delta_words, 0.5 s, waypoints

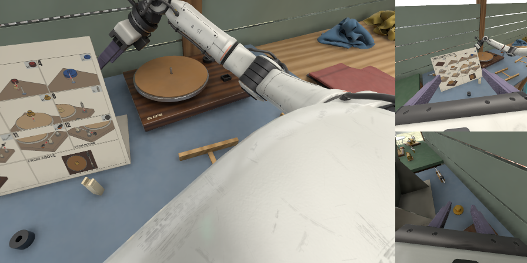R -284 289 524, -78 63 3, 18 17 97, 60. L -380 74 -92, 2 35 94, 100 -3 -1, 128. Base. Head -45 50. Camera 422, 0 77 64, 100 0 0

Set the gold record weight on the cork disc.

R left 46 down 68 near 16 tipaway 9 ccw 4 tipright 4 L right 0
